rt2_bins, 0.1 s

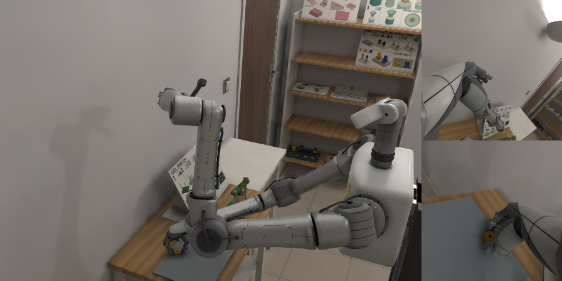R 762 -27 25, 0 1 -100, 91 42 0, 31, tips 15 27 134, 26 74 135, 6 74 135, -11 44 71. L 651 111 767, -4 -89 -45, -98 13 -16, 104, tips 9 10 133, 25 -112 135, 7 -113 135, -11 -113 131. Base. Camera 101 1242 1252, 34 -83 -44, -92 -39 3

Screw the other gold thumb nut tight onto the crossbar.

0 128 128 128 128 128 128 194 129 129 128 128 125 128 128 126 128 128 128 128 128 128 128 128 128 128 0 128 128 128 128 128 128 128 128 128 128 128 128 128 128 128
